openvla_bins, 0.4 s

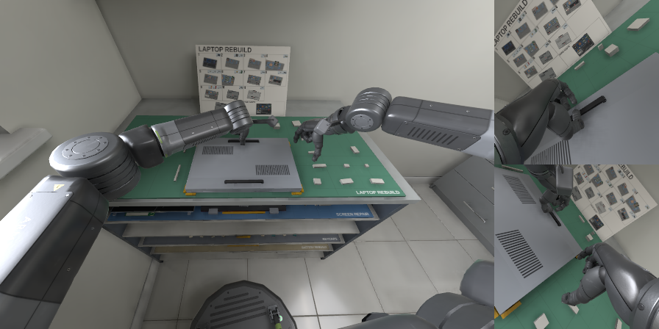R 196 -54 561, -3 66 75, -45 -68 58, 57, tips 15 -3 124, 15 96 125, 6 43 74, -10 40 66, -21 39 60. L -16 -100 663, -2 57 82, 0 82 -57, 4, tips 17 -34 103, 18 -63 108, 7 -43 73, -10 -41 64, -22 -40 59. Base. Head -11 41. Camera 458, 2 -67 -74

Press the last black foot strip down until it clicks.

128 128 127 127 128 128 152 128 128 128 128 128 128 128 128 128 128 128 128 128 128 128 128 124 123 128 128 128 22 129 129 129 128 128 128 128 128 129 128 129 129 129 128 129 128 128 128 128 128
